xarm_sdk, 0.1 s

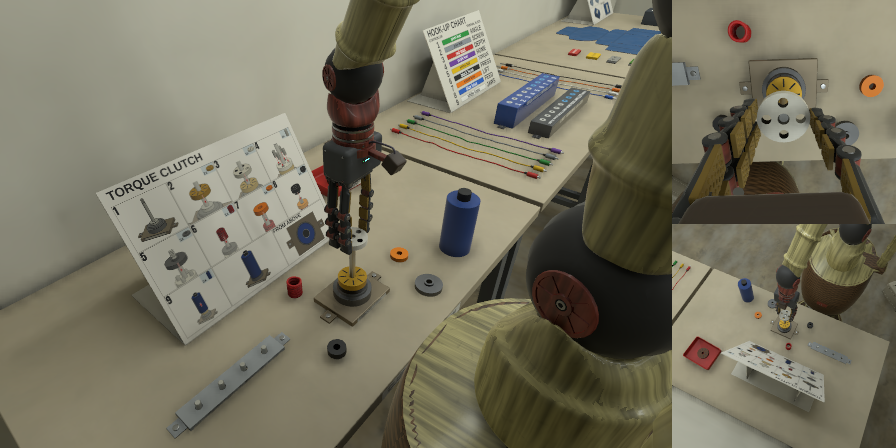R 415 -135 166, 0 0 -100, 1 -100 0, 54. Base. Camera 31 339 638, 53 -60 -60, -76 -65 -2
arm.set_servo_cartesian([414.7, -135.5, 166.0, -179.9, 0.1, 0.6])
arm.set_gripper_position(345)
base.move(0.0, 0.0, 0.0)

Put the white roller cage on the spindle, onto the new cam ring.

arm.set_servo_cartesian([414.0, -135.2, 157.8, -180.0, 0.1, 0.6])
arm.set_gripper_position(298)
base.move(0.2, -0.2, 0.0)
